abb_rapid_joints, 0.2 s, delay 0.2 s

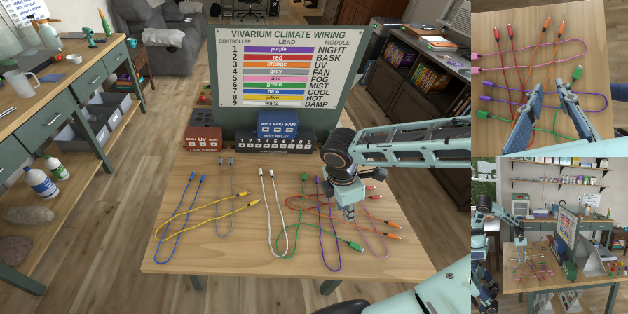R joints 74 46 76 134 -80 66 132, 382 -168 90, 7 -36 -93, -98 -21 1, 28. Torso joints 378. Base. Camera 2 138 668, 71 3 -70, 4 -100 0
MoveAbsJ [74.5,45.6,76.3,133.7,-80.4,66.0,131.6], vmax, fine, tool0;
g_MoveTo 28.1;
Set_torso [378.3];
Set_base [0.0,0.0,0.0];

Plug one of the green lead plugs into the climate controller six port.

MoveAbsJ [71.8,50.4,77.9,128.8,-86.9,61.5,105.1], vmax, fine, tool0;
Set_base [-0.2,0.1,0.0];
